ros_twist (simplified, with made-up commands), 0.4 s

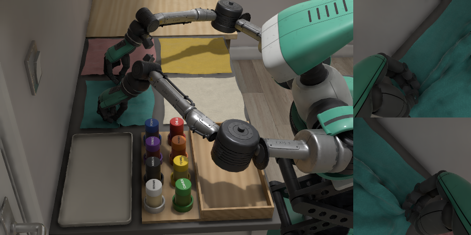R 714 -243 25, 0 0 -100, 98 18 0, 0, tips 16 47 121, 24 55 124, 5 54 123, -10 43 56, -22 42 51. L 720 -50 13, 2 0 -100, -97 25 -2, 0, tips 17 -48 119, 23 -62 124, 6 -57 123, -9 -40 57, -21 -40 52. Base. Camera 617 1008 863, -6 -78 -63, -100 7 1

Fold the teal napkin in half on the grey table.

right_twist: {linear: {x: 0.000, y: 0.000, z: 0.000}, angular: {x: 0.00, y: 0.00, z: 0.00}}
right_gripper: {position: 0.000}
right_thumb: {thumb_x: 0.000, thumb_y: 0.000, thumb_z: 0.000}
right_index: {index_x: 0.000, index_y: 0.000, index_z: 0.000}
right_middle: {middle_x: 0.000, middle_y: 0.000, middle_z: 0.000}
right_ring: {ring_x: 0.000, ring_y: 0.000, ring_z: 0.000}
right_little: {little_x: 0.000, little_y: 0.000, little_z: 0.000}
left_twist: {linear: {x: 0.000, y: 0.000, z: 0.000}, angular: {x: 0.00, y: 0.00, z: 0.00}}
left_gripper: {position: 0.006}
left_thumb: {thumb_x: -0.003, thumb_y: 0.018, thumb_z: 0.007}
left_index: {index_x: 0.000, index_y: -0.007, index_z: 0.001}
left_middle: {middle_x: 0.000, middle_y: -0.007, middle_z: 0.005}
left_ring: {ring_x: -0.003, ring_y: -0.005, ring_z: 0.000}
left_little: {little_x: 0.000, little_y: 0.000, little_z: 0.000}
cmd_vel: {linear: {x: 0.000, y: 0.000}, angular: {z: 0.000}}
